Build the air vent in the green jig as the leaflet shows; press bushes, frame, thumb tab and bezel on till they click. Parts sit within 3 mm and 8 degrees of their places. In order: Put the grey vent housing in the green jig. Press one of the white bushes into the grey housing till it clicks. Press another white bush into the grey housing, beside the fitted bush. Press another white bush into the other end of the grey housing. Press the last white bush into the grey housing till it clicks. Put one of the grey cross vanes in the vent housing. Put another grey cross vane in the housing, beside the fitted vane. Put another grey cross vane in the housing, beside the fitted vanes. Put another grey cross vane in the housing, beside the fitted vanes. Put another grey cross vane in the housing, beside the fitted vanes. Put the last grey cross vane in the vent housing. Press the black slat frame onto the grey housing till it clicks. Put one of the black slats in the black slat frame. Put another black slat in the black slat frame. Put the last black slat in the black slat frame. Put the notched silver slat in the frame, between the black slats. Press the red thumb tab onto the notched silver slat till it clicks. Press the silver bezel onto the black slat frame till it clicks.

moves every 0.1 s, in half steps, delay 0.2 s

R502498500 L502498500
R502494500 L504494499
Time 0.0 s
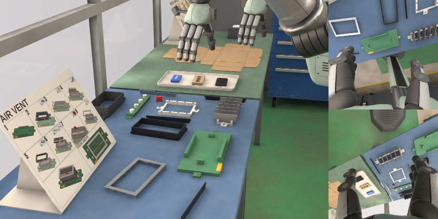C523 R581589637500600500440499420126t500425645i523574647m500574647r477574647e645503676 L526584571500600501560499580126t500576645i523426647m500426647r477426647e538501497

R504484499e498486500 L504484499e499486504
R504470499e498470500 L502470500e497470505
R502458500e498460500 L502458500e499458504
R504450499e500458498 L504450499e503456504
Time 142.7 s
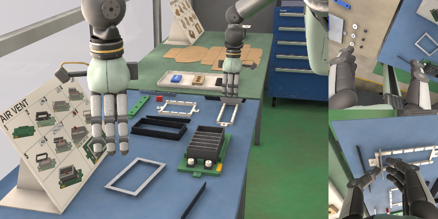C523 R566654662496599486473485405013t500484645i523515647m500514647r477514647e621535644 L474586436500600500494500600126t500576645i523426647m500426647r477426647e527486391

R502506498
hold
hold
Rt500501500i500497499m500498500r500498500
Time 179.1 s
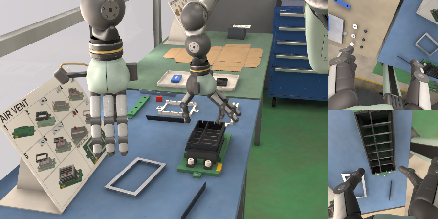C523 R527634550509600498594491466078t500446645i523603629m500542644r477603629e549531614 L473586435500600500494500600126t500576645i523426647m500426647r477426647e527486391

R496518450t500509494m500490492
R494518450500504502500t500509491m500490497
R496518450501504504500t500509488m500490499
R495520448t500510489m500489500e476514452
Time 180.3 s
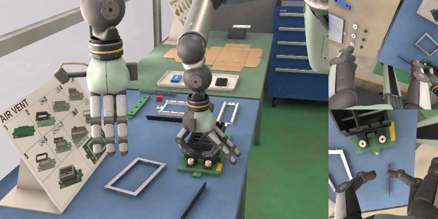C523 R521647516503600500592497460021t500477629i523603629m500515631r477603629e534544582 L473586435500600500494500600126t500576645i523426647m500426647r477426647e527486391

R496518454501502504500t500504500
R497518458501502504500t500500499m500499499
R498516462500502502500t500502498i500498502m500496498r500498502
R497514468500502502500t500501500i500499500m500501500r500500501
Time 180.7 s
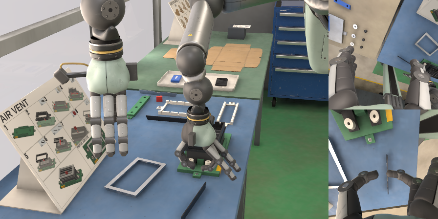C523 R520652505501600501591499459016t500481629i523603629m500514631r477603629e532548571 L473586435500600500494500600126t500576645i523426647m500426647r477426647e527486391

R498512472t500501500m500499500
R499510476498502502500t500503499i500498501m500497499r500498502
R500508480t500502501i500502499m500501501r500500499
R501506485t500502501i500501500m500502501
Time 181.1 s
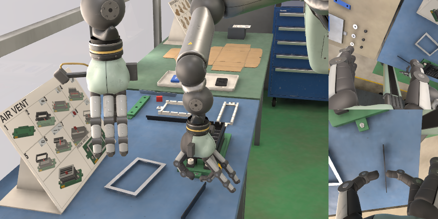C523 R519655498500600501590500457014t500482629i523601630m500513630r477602630e532551562 L473586435500600500494500600126t500576645i523426647m500426647r477426647e527486391

R500506490i500501499
R501504494r500502498
R502502498r500502498
hold
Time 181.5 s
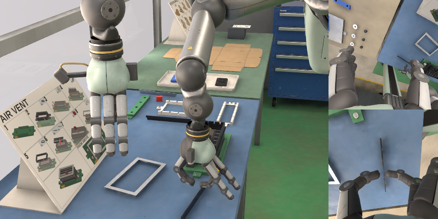C523 R518657494500600500590500457013t500484629i523602630m500514631r477599633e532553559 L473586435500600500494500600126t500576645i523426647m500426647r477426647e527486391

hold
Rr500505496
R502500502
R504508501r500504496
R504516499r500503497
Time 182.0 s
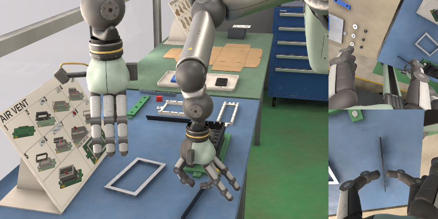C523 R518657494500600500590501457013t500484629i523602629m500514631r477598633e532553558 L473586435500600500494500600126t500576645i523426647m500426647r477426647e527486391

R504522499r500503497
R502526500
R502522502
R502516502
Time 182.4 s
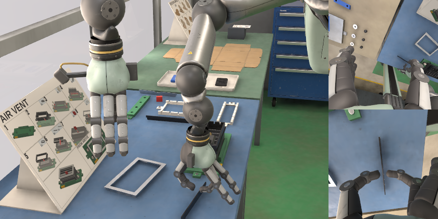C523 R518661494500600500590500457013t500484629i523602629m500514631r477599632e533555557 L473586435500600500494500600126t500576645i523426647m500426647r477426647e527486391

hold
hold
hold
R502498502t500504500m500497500r500502498
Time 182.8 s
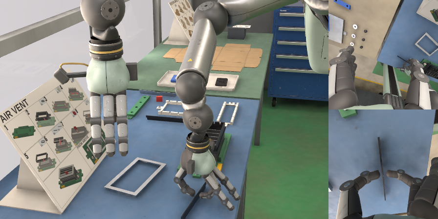C523 R518665494500600500590501457013t500484629i523602629m500514631r477600631e534557556 L473586435500600500494500600126t500576645i523426647m500426647r477426647e527486391

Rt500505500m500495500
Rt500505500m500495500
Rt500504500m500495500r500503497
Rt500504500m500495500
Rt500504500m500495500
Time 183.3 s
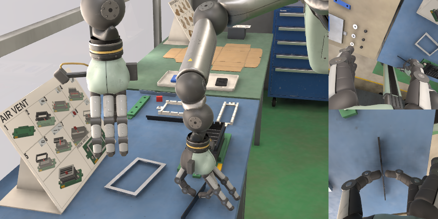C523 R518665494499600500590501457006t500487629i523602629m500511631r477600632e533557556 L473586435500600500494500600126t500576645i523426647m500426647r477426647e527486391

Rt500504499
Rt500501498i500499501m500497498r500503497
Rt500502497i500497503m500495496r500499500
Ri500495504r500497502
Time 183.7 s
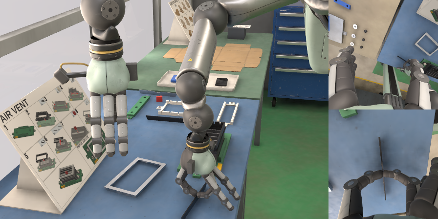C523 R518665494499600500590501457000t500491630i523602629m500507631r477599632e533557556 L473586435500600500494500600126t500576645i523426647m500426647r477426647e527486391

Rt500503498i500494505m500495497r500496503
Ri500494505m500495498r500498502
R502490502i500494505e496490493
R502476502i500493505r500501500
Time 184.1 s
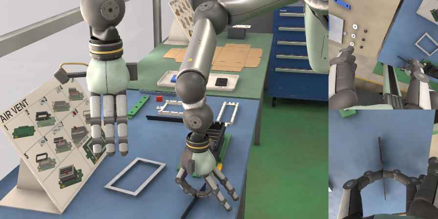C523 R518665494500600500590501457000t500491629i523598633m500506630r477593637e533557556 L473586435500600500494500600126t500576645i523426647m500426647r477426647e527486391

R506460507i500493504
R508442521i500494504r500499501
R512432540502498500500i500494504
R519434563502496500500i500494503e493452563
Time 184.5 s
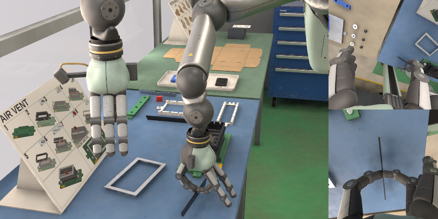C523 R518660494499600500590501457000t500491629i523590639m500506630r477592638e532554558 L473586435500600500494500600126t500576645i523426647m500426647r477426647e527486391

R527442580500494500500i500497502e495436575
R529454588500494500500e502440579
R530464596500494500500i500499500e514458587
R532472595500492498500e523470591
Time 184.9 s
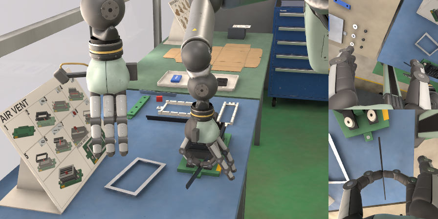C523 R522646506499600501591501459000t500491629i523583643m500506630r477591639e531543571 L473586435500600500494500600126t500576645i523426647m500426647r477426647e527485391

R531478598500492498500
R531484598502494500500
R531490600502494500500
R531494598500494500500
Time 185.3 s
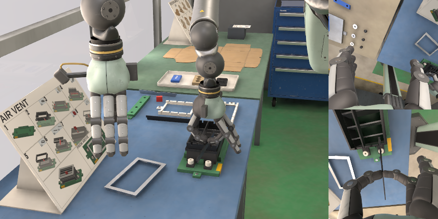C523 R529640527499600500593501464000t500491629i523582643m500506630r477591639e536535592 L473586435500600500494500600126t500576645i523426647m500426647r477426647e527486391

R530498596500494500500
R529502590500494500500
R524508577500494500500
R521514561
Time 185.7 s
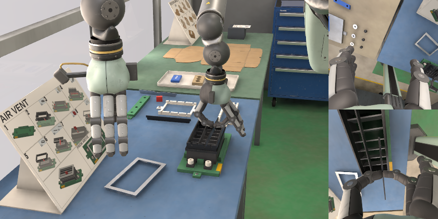C523 R535638549499600501595501469000t500491629i523582643m500506630r477591639e548532612 L473586435500600500494500600126t500576645i523426647m500426647r477426647e527486391

R515520542502498500500
R506522519
R501516504
R502508500
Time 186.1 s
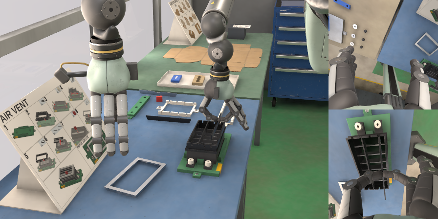C523 R540642563499600501596501472000t500491629i523582643m500506630r477591639e559532623 L474586436500600500494500600126t500576645i523426647m500426647r477426647e527486391

hold
hold
R502500502498500500500
hold
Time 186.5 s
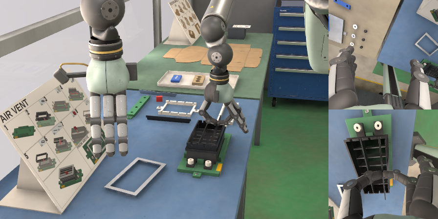C523 R540644563500600501596501472000t500491629i523582643m500506630r477591639e559534623 L473586435500600500494500600126t500576645i523426647m500426647r477426647e527486391

R502508500498500500500
R502514500
R502514502
R502510500
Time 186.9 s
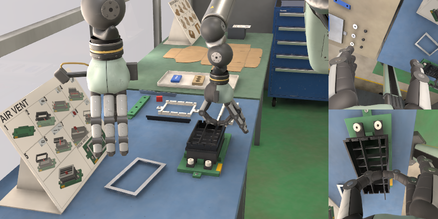C523 R540645563499600500596501472000t500491629i523582643m500506630r477591639e560535623 L473586435500600500494500600126t500576645i523426647m500426647r477426647e527486391

R502508500
R502508500
R502508502
R502508502
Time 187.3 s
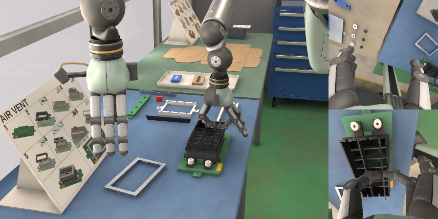C523 R540648563499600500596501472000t500491629i523582643m500506630r477591639e559536623 L473586435500600500494500600126t500576645i523426647m500426647r477426647e527486391

R502506500
R502502500
hold
hold
